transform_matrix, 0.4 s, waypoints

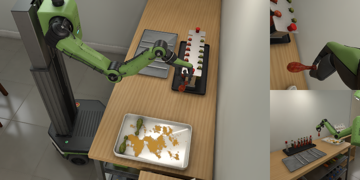R 719 -290 216, 23 -48 -85, 94 34 7, 7, tips 16 31 124, 16 60 125, 7 45 64, -10 43 56. Base. Camera 541 -1243 1200, -5 67 -74, 100 7 -1
matrix: -0.255 0.939 0.231 0.719 0.811 0.337 -0.477 -0.290 -0.526 0.066 -0.848 0.216; gripper: 0.007; thumb: 0.016 0.031 0.124; index: 0.016 0.060 0.125; middle: 0.007 0.045 0.064; ring: -0.010 0.043 0.056
base: 0.000 0.000 0.000

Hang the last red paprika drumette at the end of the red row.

matrix: -0.407 0.789 0.460 0.755 0.667 0.601 -0.441 -0.179 -0.624 0.127 -0.771 0.261; gripper: 0.000; thumb: 0.017 0.043 0.120; index: 0.017 0.048 0.121; middle: 0.007 0.045 0.063
